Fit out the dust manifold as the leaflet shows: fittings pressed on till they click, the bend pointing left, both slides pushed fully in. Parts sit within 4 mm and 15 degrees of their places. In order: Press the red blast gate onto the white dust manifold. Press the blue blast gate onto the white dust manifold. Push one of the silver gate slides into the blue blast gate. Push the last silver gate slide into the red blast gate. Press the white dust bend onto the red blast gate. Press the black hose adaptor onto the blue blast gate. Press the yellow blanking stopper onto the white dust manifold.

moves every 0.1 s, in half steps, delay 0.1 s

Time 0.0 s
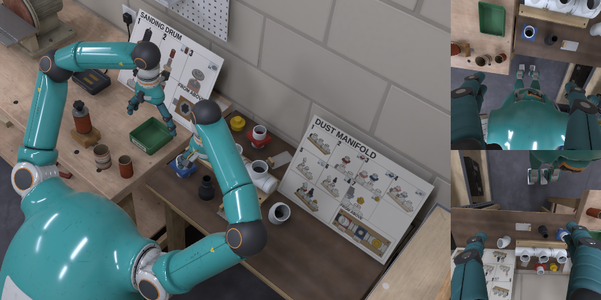C550 R498786467500600500418500557126t500425646i512574647m488574647e523755402 L460779510500600500582500443126t500575645i512426647m488426647e394750531

hold
B502498495
B508491484
B515483468
B522475455
B526470446
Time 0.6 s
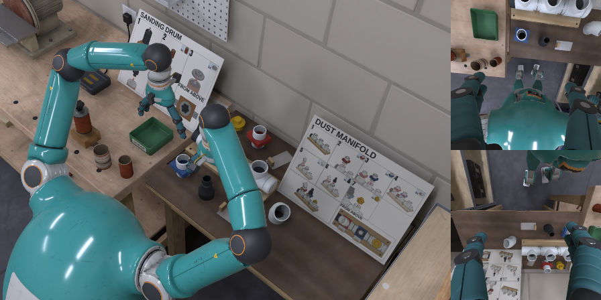C550 R510786460501600500423500564126t500425646i512574647m488574647e529755393 L475779507500600500577500436126t500575645i512426647m488426647e412750533

B527468443
B525470445
B522474452
B517481464
B510489479
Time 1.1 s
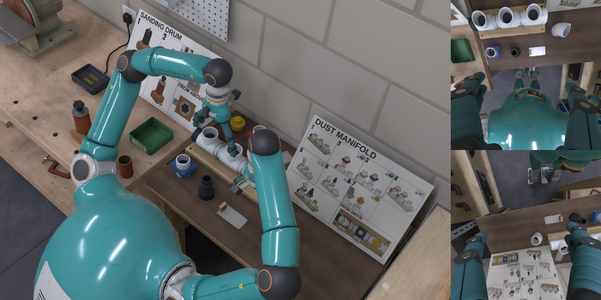C550 R535786442500600500437500577126t500425646i512574647m488574647e540755373 L509779495499600500564501423126t500575645i512426647m488426647e451750532

hold
hold
hold
hold
hold
